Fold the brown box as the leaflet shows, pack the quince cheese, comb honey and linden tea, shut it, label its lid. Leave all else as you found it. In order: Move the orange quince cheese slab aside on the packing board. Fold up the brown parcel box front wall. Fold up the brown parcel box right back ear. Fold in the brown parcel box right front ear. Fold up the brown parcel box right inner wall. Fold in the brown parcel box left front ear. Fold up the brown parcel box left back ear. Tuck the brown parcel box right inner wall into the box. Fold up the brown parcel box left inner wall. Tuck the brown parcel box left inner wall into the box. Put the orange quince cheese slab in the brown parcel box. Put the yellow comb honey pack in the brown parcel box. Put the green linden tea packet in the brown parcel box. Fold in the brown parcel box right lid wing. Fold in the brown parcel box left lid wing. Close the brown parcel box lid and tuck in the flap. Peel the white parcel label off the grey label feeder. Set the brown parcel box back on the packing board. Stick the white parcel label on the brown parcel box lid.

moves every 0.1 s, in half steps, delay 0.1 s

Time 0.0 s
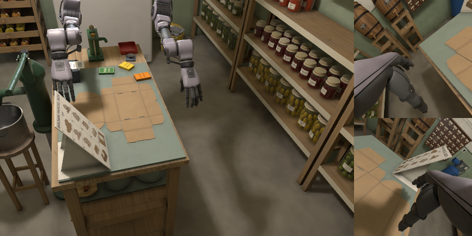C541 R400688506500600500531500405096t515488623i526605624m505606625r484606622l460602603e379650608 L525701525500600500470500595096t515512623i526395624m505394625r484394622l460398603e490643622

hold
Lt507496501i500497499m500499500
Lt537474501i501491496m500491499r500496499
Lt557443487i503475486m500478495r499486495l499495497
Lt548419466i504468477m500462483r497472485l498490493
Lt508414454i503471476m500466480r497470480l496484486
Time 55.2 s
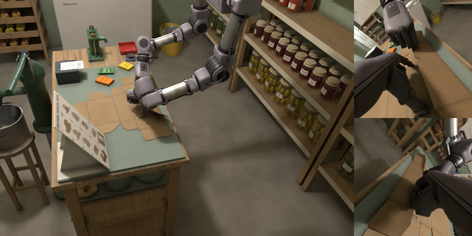C541 R471717558475596491532500405000t513550604i521545607m505543574r489540566l473538559e540653620 L471722528499600501544502410072t515514622i526397625m505457575r489460566l473462560e555653511

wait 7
L518534502
hold
hold
hold
hold
Lt500493502
hold
hold
hold
hold
Lt500493501
R503502503501498499500
R510492504501498496500
R520484509
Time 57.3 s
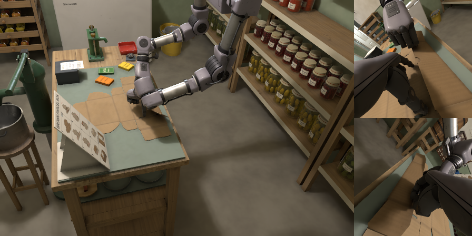C541 R471717558475597491533500406000t512549604i521546608m505543574r489540566l473538559e540653620 L471722528499600501544501410072t515514622i526397625m505457575r489460566l473462560e555653511

R531480515
R539484517
R541490516
R539494515
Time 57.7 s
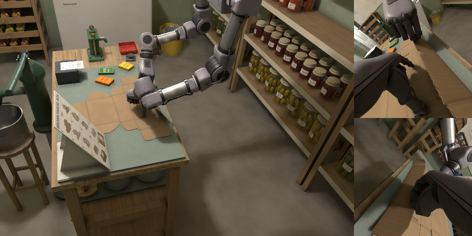C541 R476713561476597491533500406000t512549605i521546609m505543574r489540566l473538559e544652623 L471722528499600501544501410072t515514622i526397625m505457575r489460566l473462560e555653511

R534498515
R530502513
R525504512
R523504509t503494503i501504501
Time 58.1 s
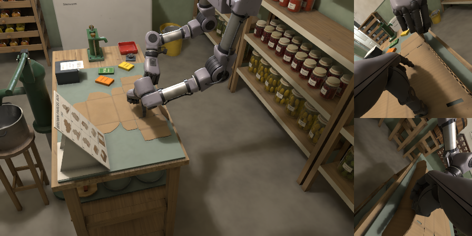C541 R483712563476597491533500406000t512549605i521546609m505543574r489540566l473538559e550651626 L471722528499600501544501410072t515514621i526397625m505457575r489460566l473462560e555653511

R520506509t502493503i500505501
R518508507
R518508507
R518508507t501492503i500506502
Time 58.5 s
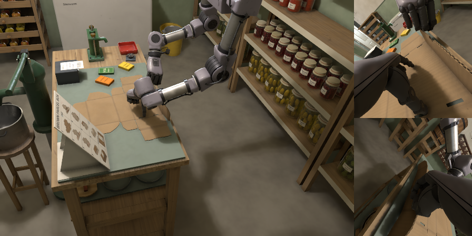C541 R486713564476597491533500406000t512548605i521547608m505543574r489540566l473538559e553650627 L471722528499600501544501410072t515514621i526397625m505457575r489460566l473462560e555653511

R518508507
R515496507503500497500t501492503
R513472504509500492500
R510454504514502489500
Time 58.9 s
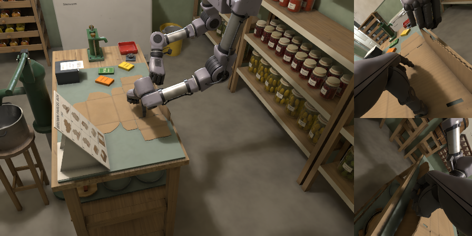C541 R488713565478597493533501406000t512548604i521547607m505543574r489540566l473538559e555649628 L471722528499600501544501410072t515514621i526397625m505457575r489460566l473462560e555653511

R510448504516502487500m500500499r500500499l500500499
R511460506511502489500t501492503i501507503
R508478503t500492503r500500499
Rm500500499r500500499
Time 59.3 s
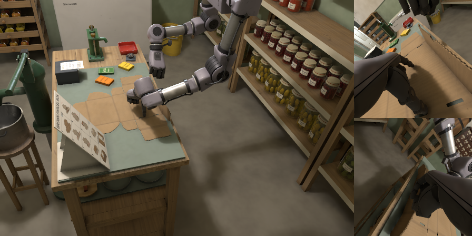C541 R490704566485599502532507406000t512547604i521548608m505543573r489540565l473538559e555649626 L471722528499600501544501410072t515514621i526397625m505457575r489460566l473462560e555653511

Rt501496501i500503501m500500498r500500498l500500499
R503502503t502509495i499491493m500500498r500500498l500500498
Rt505519488i499482485m500500497r500500497l500500498 Lt499493502
Rt506522485i499481483m500500497r500500497l500500498
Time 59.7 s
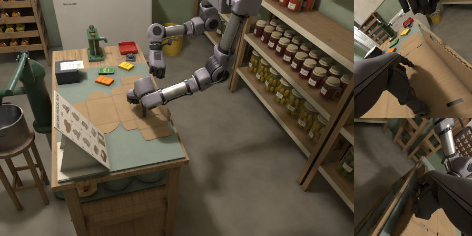C541 R490703566485599502532507406000t512544604i521549607m505544571r489540563l473538557e554649626 L471722528499600501544501410072t515514621i526397625m505457575r489460566l473462560e555653511

R506502503t504514491i499488490m500500497r500500497l500500498
Rt501490507i501509508m500500497r500500497l500500498
Rt500486508i501514511m500500497r500501498l500501498
Rm500500501r500501502l500501501
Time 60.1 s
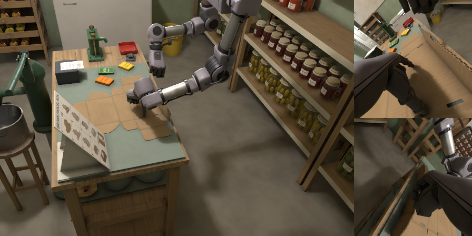C541 R490703566485599502532507406000t511550602i521544605m505544567r489540559l473538555e555649626 L471722528499600501544502410073t515515622i526398625m505457575r489460566l473462560e555653511

R506500503501500499500t501492504m500500504r500500504l500500503
Rt501499500i500501499r500500503l500500502
Rt502511494i499489492m500500501
Rt505520487i499481485m500500498r500500498l500500498
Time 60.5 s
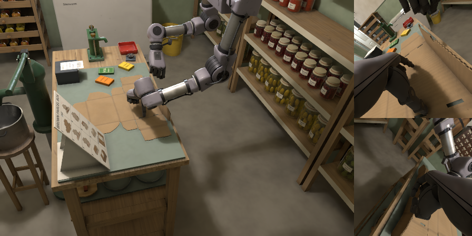C541 R490703566485599502532507406000t512541606i521553609m505544570r489541562l473538557e555649626 L471722528499600501544502410072t515514622i526397625m505457575r489460566l473462560e555653511

Rt505520487i499481485m500500497r500500497l500500498
Rt504512493i499489492m500500497l500500498
Rt501488508i501512509m500500497r500501497l500501498
Rt500486508m500500499r500501500l500501499
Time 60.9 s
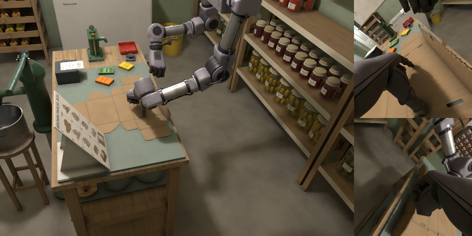C541 R490703566485599502532507406000t512553600i520541601m505544567r488541559l473538554e555649626 L471722528499600501544502410072t515514622i526397625m505457575r489460566l473462560e555653511

Rm500500503r500500503l500500502
Rt501492503m500500506r500499505l500499504
Rt501499500i500500499m500500504r500499503l500499502
Rt503512494i499489492m500500501r500499500
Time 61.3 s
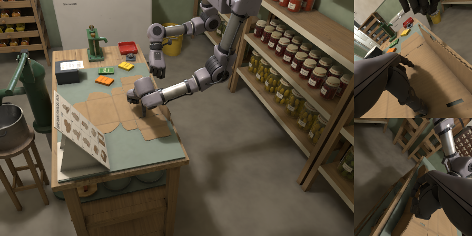C541 R490703566485599502532507406000t512540607i521553610m505544570r489541562l473538556e554649626 L471722528499600501544502410072t515514622i526397625m505457575r489460566l473462560e555653511

Rt505521487i499481484m500500497r500500498l500500498
Rt505520487i499482485r500500497l500500498 Lt499494501
Rt504512493i499489492m500500497l500500498
Rt501487507i501512509m500500497r500501497l500501498
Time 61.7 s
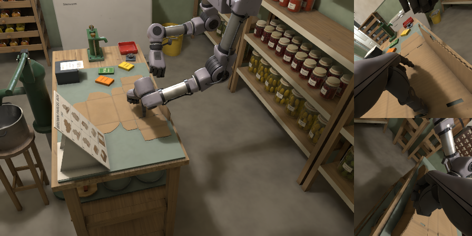C541 R490703566485599502532507406000t512553600i520540600m505544568r489541560l473538555e555649626 L471722528499600501544501410072t515514622i526397625m505457575r489460566l473462560e555653511

Rt500487507m500500499r500501500l500501500
Rt500488506m500500503r500500503l500500503
Rt501493504i501506503m500500505r500499505l500499504
Rt501500500i500499499m500500503r500499503l500499502
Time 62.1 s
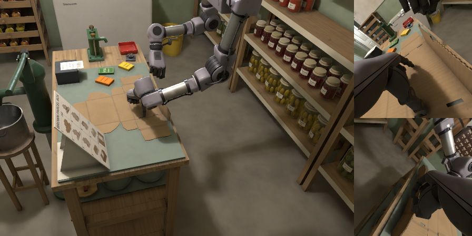C541 R490703566486599502532507406000t511542607i521552610m505544568r489541561l473539556e555649626 L471722528499600501544501410072t515514622i526397625m505457575r489460566l473462560e555653511

Rt503512493i499488491r500500499
Rt505521486i499481484m500500497l500500498
Rt506520486i499482484r500500497
Rt504511493i499490492m500500497r500500497l500500498
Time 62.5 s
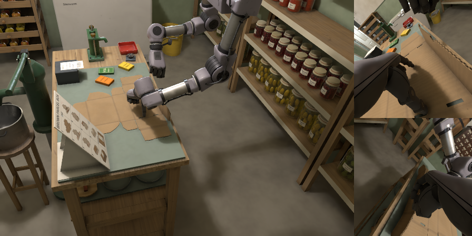C541 R490703566486599502532507406000t512551601i521543602m505544568r489541561l473538556e555649626 L471722528499600501544501410072t515514622i526397625m505457575r489460566l473462560e555653511

Rt501487508i501513510m500500497l500501498
R497500517t500487508m500500501r500501501l500501500
R477494553i501511507m500500504r500500504l500500503
R461488589m500500506r500499505l500499504
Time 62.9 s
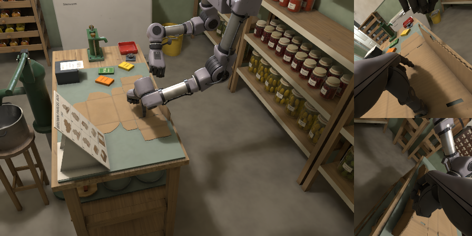C541 R489703568486599502532507406000t511547605i521548608m505544567r488541560l473539554e554649627 L471722528499600501544501410072t515514622i526397625m505457575r489460566l473462560e555653511

R454486601t501498501i500501500m500500503r500499502l500499502 Lt499493502
R459492596t502508495i499492494m500499500
R467508577t505518489i499483487m500500497r500501498l500501498
R480534553t506521485i499481484m500500497r500500497l500500498 Lt499493501
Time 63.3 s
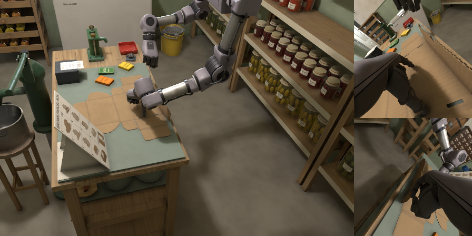C541 R479701588486599502532507406000t512544605i521549607m505543571r489540563l473538557e542645649 L471722528499600502544502410073t515515622i526398625m505457575r489460566l473462560e555653511

R491564528t504514491i499488490m500500497r500500497l500500498
R489570508t501489506i501510507m500500497r500500497l500500498
R463542497t500487507m500501498r500501499l500501498 Lt499492502
R438512488501500499500i501511507m500500502r500500502l500500501
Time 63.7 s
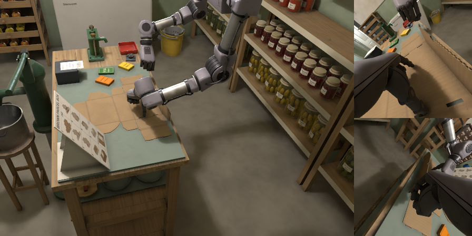C541 R475713593486599502532507406000t511550603i521545605m505544566r489541559l473538554e538644651 L471722528499600501544501410072t515514622i526397625m505457575r489460566l473462560e555653511

R430500462503500492500i501507504m500500505r500500504l500499503
R447502434504500484500t501498501i500501500m500500503r500500503l500500502
R480508416507500482500t502508496i499492495r500500501
R514518417507500485500t505518489i499483487m500500498r500500498l500501499
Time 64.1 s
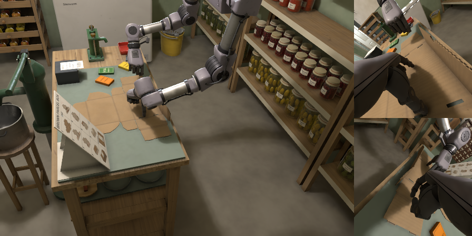C541 R462713583493600504533506406000t512542607i521552609m505544570r489541562l473538556e525649639 L471722528499600501544502410072t515515622i526398625m505457575r489460566l473462560e555653511

R543522435t506521486i499481484m500500497r500500497l500500498
R559522457t504514491i499488490m500500497l500500498
R553518479t501489506i501510507m500500497r500501497l500501498 Lt500493502
R537510492t500487507m500500499r500501499
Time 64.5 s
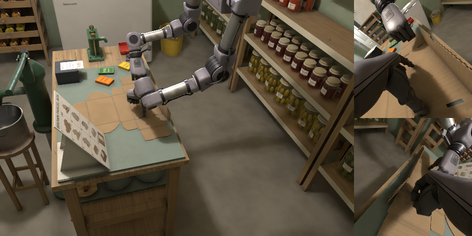C541 R470717570498600507533507406000t512553600i520541601m505544567r488541560l473539554e527653625 L471722528499600501544502410072t515514622i526397625m505457575r489460566l473462560e555653511

R521506502i501511507m500500503r500500503l500499502 Lt500493501
R499500507i500507504m500500505r500499505l500499504
R467490515t501498501i500501500r500499503l500499503
R445480526t502508496i499492495m500500501l500500501 Lt500493502
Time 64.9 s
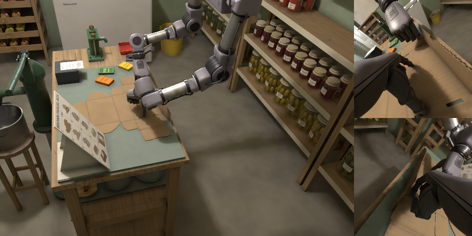C541 R472718570498600507533507406000t512541607i521553610m505544570r489541562l473538556e531653624 L471722528499600501544501410072t515514622i526397625m505457575r489460566l473462560e555653511

R441472546t505518489i499483487m500500498r500500498l500500498
R458462552t506521486i499481484m500500497r500500497
R480450539501500499500t504514492i499488490m500500497l500500498
R498444518t501489507i501510507m500500497r500501497l500501498
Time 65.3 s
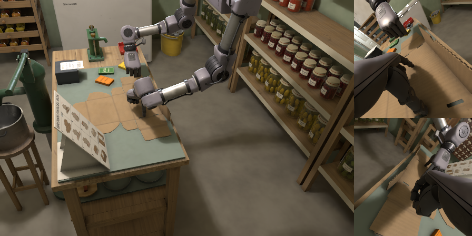C541 R461711579498600507533507406000t512553600i520540601m505544568r489541560l473538555e521651630 L471722528499600502544502410073t515515622i526398625m505457575r489460566l473462560e555653511

R507440510t500487507i501513509m500500499r500501499l500501499
R508450509m500500503r500500503l500500502 Lt500493501
R506474506m500500505r500499505l500499504
Rt501497501i500501500m500500503r500499503l500499502
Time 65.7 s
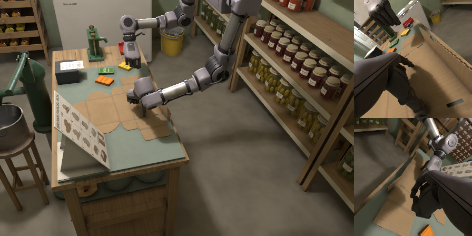C541 R461699580498600507533507406000t511543606i521552609m505544568r489541561l473539555e520650635 L471722528499600501544502410072t515514622i526397625m505457575r489460566l473462560e555653511

Rt502508496i499492495 Lt500493502
Rt505518489i499483487m500500498r500501498l500500498
Rt505520487i499482485m500500497r500500497l500500498
Rt504512492i499489491m500500497r500500497l500500498
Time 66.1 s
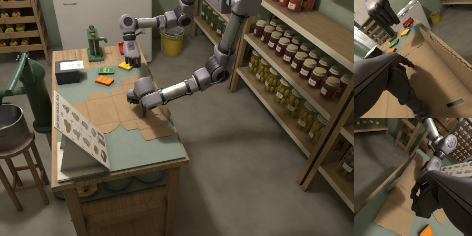C541 R461699581498600507533507406000t511548603i521546605m505544569r489541561l473538555e520650636 L471722528499600502544502410073t515515621i526398625m505457575r489460566l473462560e555653511

Rt501489506i501510507m500500497r500501497l500501498
Ri501513509m500500499r500501499l500501499
Rt501489506m500500503r500500503l500500502
Rt500493504i500507504m500500505r500499505l500499504
